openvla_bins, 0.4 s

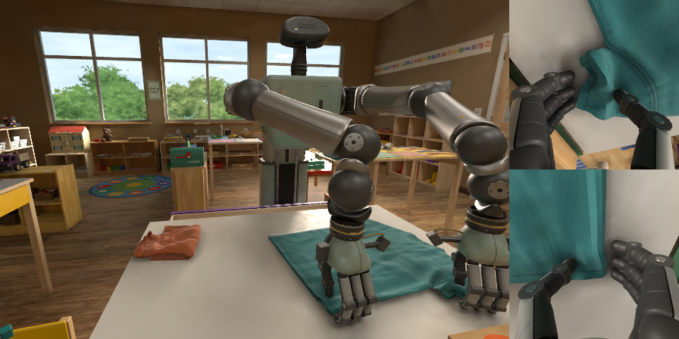R 168 262 495, -1 97 23, 31 23 -92, 45, tips 0 -32 145, 23 31 146, 0 31 147, -23 31 146. L 450 255 519, 1 97 24, 25 -23 94, 51, tips 0 36 145, 23 -34 147, 0 -33 147, -23 -33 147. Base. Camera 1167, 0 -97 -23

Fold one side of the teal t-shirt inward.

126 127 132 128 128 128 73 128 133 128 128 124 128 128 125 128 128 125 128 130 127 132 128 128 128 56 128 118 126 128 134 127 128 134 127 128 133 127 128 128 128
